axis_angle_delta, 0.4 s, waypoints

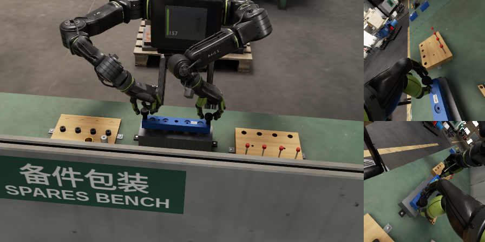R 503 -104 940, 1 0 -100, -31 95 0, 31, tips 15 24 125, 24 70 126, 6 69 125, -10 40 66, -21 39 60. L 502 115 940, 0 0 -100, 18 -98 0, 31, tips 15 -24 124, 24 -70 126, 6 -69 125, -10 -40 66, -21 -39 60. Base. Camera 1545 74 1869, -73 -3 -68, -8 100 4

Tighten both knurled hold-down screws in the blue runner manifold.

right position: 0.1 0.0 0.0; rotation: -0.07 0.11 -0.99 0.6; gripper: 2.0; thumb: 0.0 0.6 0.0; index: 0.0 -0.6 0.0; middle: 0.0 -0.5 0.0; ring: 0.0 0.0 -0.1; little: 0.0 0.0 0.0
left position: 0.1 0.0 0.0; rotation: 0.30 0.39 -0.87 0.3; gripper: 2.1; thumb: 0.0 -0.5 0.0; index: 0.0 0.6 0.0; middle: 0.0 0.4 0.1; ring: 0.0 0.0 0.0; little: 0.0 0.0 0.0
base: 0.0 0.0 0.0
